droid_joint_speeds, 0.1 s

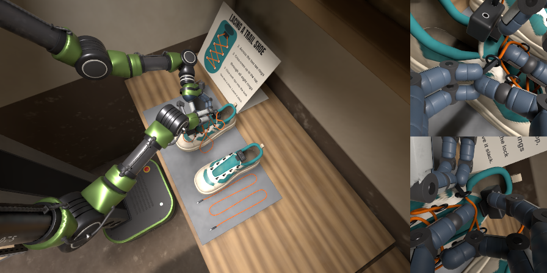R joints -23 -5 102 7 -74 27, 550 -35 135, 84 13 -53, 54 -26 80, 0, tips 0 -13 146, 12 18 147, -12 -21 97. L joints -2 23 49 65 -105 8, 562 -1 98, 23 -79 -56, -89 -40 21, 0, tips 0 4 128, 12 -5 130, -12 -5 130. Torso joints 743. Base. Camera 356 -367 800, 19 36 -91, 88 -47 0

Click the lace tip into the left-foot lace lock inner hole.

[0.04, -0.02, 0.03, 0.02, -0.02, -0.04, 0.99, 0.000, 0.021, 0.002, 0.000, 0.000, 0.000, 0.000, 0.000, 0.000, 0.02, 0.01, 0.02, -0.14, 0.03, 0.00, 1.00, 0.000, 0.000, 0.000, 0.000, 0.000, 0.000, 0.000, 0.000, 0.000, 0.000, 0.000, 0.000, 0.00]
